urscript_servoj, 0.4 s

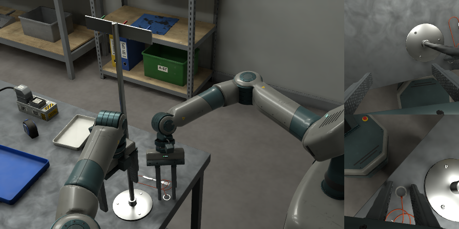R joints 91 28 -98 95 -66 71 -67, 560 -29 16, -27 34 -90, 78 62 0, 38. L joints 105 33 -90 99 -77 96 -113, 601 153 174, 0 0 -100, 0 -100 0, 128. Torso joints 539. Camera 6 720 1064, 46 -66 -60, -82 -57 -1
servoj([1.5870, 0.4855, -1.7097, 1.6560, -1.1606, 1.2392, -1.1663]) # right
rq_move(180) # right
servoj([1.8281, 0.5781, -1.5655, 1.7261, -1.3365, 1.6803, -1.9800]) # left
rq_move(0) # left
set_torso([0.539])

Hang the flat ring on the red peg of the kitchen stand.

servoj([1.5874, 0.4854, -1.7099, 1.6583, -1.1615, 1.2382, -1.1628]) # right
rq_move(214) # right
servoj([1.8290, 0.5783, -1.5650, 1.7272, -1.3358, 1.6808, -1.9790]) # left
